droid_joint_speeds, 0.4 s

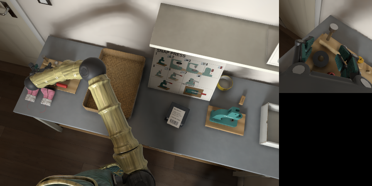R joints 109 1 47 83 59 60 114, 939 97 79, 74 -19 -64, -25 -97 0, 75. Torso joints 628. Base. Camera 95 -223 1370, 32 -14 -94, -37 -93 1

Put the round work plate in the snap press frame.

[-0.09, -0.03, -0.03, -0.03, -0.07, 0.00, 0.07, 0.33, 0.001, 0.000, 0.000, 0.000]
